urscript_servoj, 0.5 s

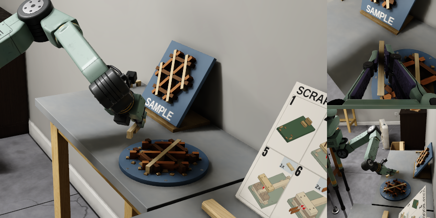R joints 2 120 99 108 103 110 -130, 666 -298 98, 70 38 -60, 47 -88 -1, 11. Torso joints 580. Base. Camera -141 -1169 609, 67 64 -38, 71 -71 4
servoj([0.0265, 2.0919, 1.7322, 1.8784, 1.7956, 1.9114, -2.2626])
rq_move(232)
set_torso([0.580])
set_base([0.000, 0.000, 0.0000])

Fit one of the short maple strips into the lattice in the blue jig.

servoj([0.0864, 2.0585, 1.7654, 1.9016, 1.8996, 1.8206, -2.2198])
rq_move(254)
